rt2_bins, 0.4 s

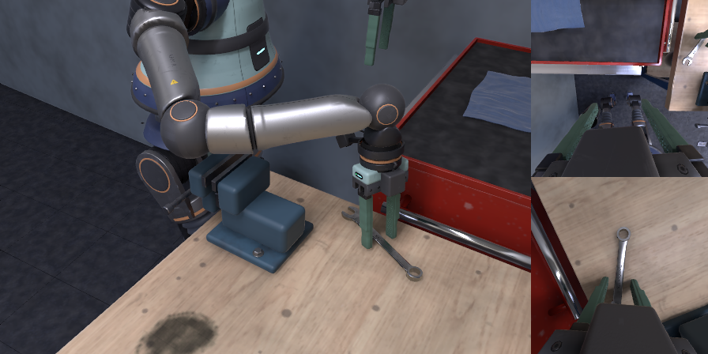R 537 -315 15, 15 -10 -98, -56 -83 -1, 40. L 411 -13 206, 0 0 -100, 0 -100 0, 80. Camera 656 -945 597, -38 71 -60, 88 47 0

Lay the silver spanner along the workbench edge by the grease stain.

0 128 127 128 128 128 128 255 128 128 128 128 128 128 0
